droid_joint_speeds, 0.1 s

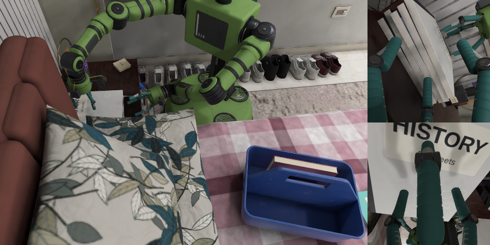R joints 96 26 -116 41 111 -79 13, 628 -288 99, 0 0 -100, -1 -100 0, 80. L joints 70 -5 -128 91 -26 -88 34, 499 -146 66, 92 -39 -1, 1 1 100, 80. Torso joints 369. Camera 1043 480 1016, -51 -32 -80, -58 81 5

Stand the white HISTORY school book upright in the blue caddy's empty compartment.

[0.00, 0.00, 0.00, -0.01, 0.00, 0.00, -0.01, 0.22, -0.01, 0.01, 0.01, 0.00, -0.01, 0.01, -0.01, 0.22, -0.001]
